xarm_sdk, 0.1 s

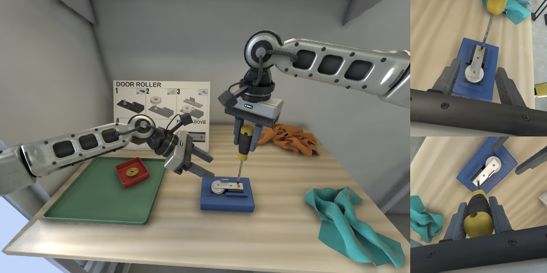R 441 -169 222, -1 2 -100, 72 69 1, 33. L 462 -80 133, -12 -79 -60, -99 16 -1, 56. Base. Head -9 34. Camera 127 -14 470, 81 -13 -57, -16 -99 0
right.set_servo_cartesian([441.3, -168.6, 221.8, 179.3, -1.3, 133.8])
right.set_gripper_position(254)
left.set_servo_cartesian([462.1, -79.7, 132.5, -179.3, -52.9, -99.5])
left.set_gripper_position(433)
base.move(0.0, 0.0, 0.0)
head.move(-9.4, 34.5)

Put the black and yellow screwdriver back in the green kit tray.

right.set_servo_cartesian([440.9, -163.3, 227.0, 177.4, -6.6, 131.1])
right.set_gripper_position(177)
left.set_servo_cartesian([457.9, -64.1, 153.6, -179.5, -54.9, -97.3])
head.move(-9.2, 34.4)
